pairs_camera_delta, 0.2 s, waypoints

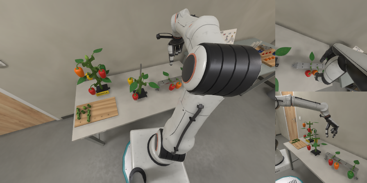R 264 -245 728, 16 75 64, 20 -66 73, 32, tips 21 30 177, 22 103 178, 8 62 106, -14 57 93, -30 56 85. Base. Camera 802, 0 -60 -80

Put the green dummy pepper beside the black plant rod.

position x=+53 y=+6 z=+37 rotation rx=+1.0 ry=+8.2 rz=+9.4 thumb thumb_x=+0 thumb_y=+1 thumb_z=+0 index index_x=+0 index_y=-1 index_z=+0 middle middle_x=+0 middle_y=+0 middle_z=+0 ring ring_x=+0 ring_y=+0 ring_z=+0 little little_x=+0 little_y=+0 little_z=+0
